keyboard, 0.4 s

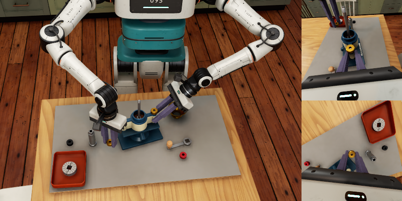R -120 1140 787, 0 100 -1, -89 0 46, 26. L 51 1149 920, -71 66 -25, -33 0 94, 22. Base. Camera 1254, 2 75 66, 100 -3 0

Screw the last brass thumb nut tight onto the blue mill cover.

R> d29 r47 w53 q35 x25 L> x22
